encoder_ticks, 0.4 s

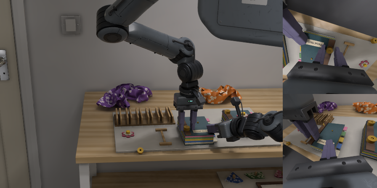R joints 30 -2 -105 54 20 -2 -133, 359 244 68, 40 82 -41, 90 -44 0, 0. L joints 17 54 -52 97 -64 -38 148, 326 325 73, -1 0 -100, -62 79 0, 31. Torso joints 774. Base. Camera -919 -149 731, 82 43 -38, 47 -88 1
2387,2023,855,2661,2277,2023,530,0,2242,2658,1459,3151,1321,1618,3732,31,774,0,0,2048

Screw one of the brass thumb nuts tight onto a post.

2387,2023,854,2657,2272,2019,530,0,2245,2658,1455,3149,1322,1620,3710,0,774,0,0,2048
